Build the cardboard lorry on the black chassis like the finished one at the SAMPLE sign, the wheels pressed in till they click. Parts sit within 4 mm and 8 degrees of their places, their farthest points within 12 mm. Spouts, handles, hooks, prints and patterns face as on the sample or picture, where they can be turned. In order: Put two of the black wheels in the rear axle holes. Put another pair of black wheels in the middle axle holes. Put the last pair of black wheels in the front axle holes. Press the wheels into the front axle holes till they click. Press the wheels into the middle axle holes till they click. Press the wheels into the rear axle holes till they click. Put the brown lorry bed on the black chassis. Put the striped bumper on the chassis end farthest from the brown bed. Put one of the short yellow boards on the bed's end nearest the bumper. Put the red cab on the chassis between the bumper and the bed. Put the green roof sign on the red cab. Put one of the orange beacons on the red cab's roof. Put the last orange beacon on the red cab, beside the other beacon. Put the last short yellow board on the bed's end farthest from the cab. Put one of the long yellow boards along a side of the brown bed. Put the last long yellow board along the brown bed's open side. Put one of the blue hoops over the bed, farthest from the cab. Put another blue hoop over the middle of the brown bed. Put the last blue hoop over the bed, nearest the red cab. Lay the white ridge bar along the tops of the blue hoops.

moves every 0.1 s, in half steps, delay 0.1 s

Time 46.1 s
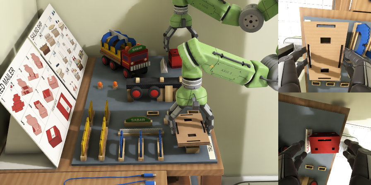C527 R543681717500600500598500519106t518439646i518561646m482561646r482440646e612644695 L538687566500600500400500490091t518555647i518448647m482448647r482555647e608652585

L475484566500464500500
L473486565500464500500
L474486563500464500500
L476484564502464501500
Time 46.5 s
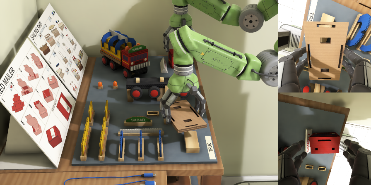C527 R543681717500600500598500519106t518439646i518561646m482561646r482440646e612644695 L533684580501600499407500464091t518555647i518448647m482448647r482555647e603648588

L478484564502464501500
L476486564502462501500
L476486564502462501500
L476484564501464503500
